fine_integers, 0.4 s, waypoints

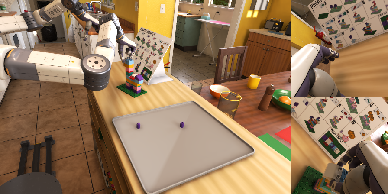R 661 -213 171, 1 0 -100, 100 -5 1, 16, tips 16 27 124, 16 70 125, 6 45 63, -10 43 56, -22 42 51. L 624 32 248, 0 0 -100, -100 0 0, 96, tips 15 12 123, 21 -106 124, 4 -106 125, -13 -107 122, -28 -104 102. Camera 29 -944 495, 64 59 -50, 69 -72 4
66147,-21262,17089,22760,21601,71,1587,1552,2671,12395,1550,6980,12511,632,4536,6290,-976,4286,5600,-2170,4151,5068,62422,3190,24780,22230,-22191,-5,9600,1510,1198,12309,2107,-10567,12423,400,-10621,12529,-1251,-10687,12155,-2812,-10440,10220

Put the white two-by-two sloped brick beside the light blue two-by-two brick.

65857,-23403,20513,22469,21907,59,2682,1538,1820,12395,1512,7574,12516,632,4321,7028,-975,4133,6172,-2123,3990,5539,62425,3193,24777,22225,-22197,-6,9600,1510,1198,12309,2107,-10567,12423,400,-10621,12529,-1251,-10687,12155,-2812,-10440,10220
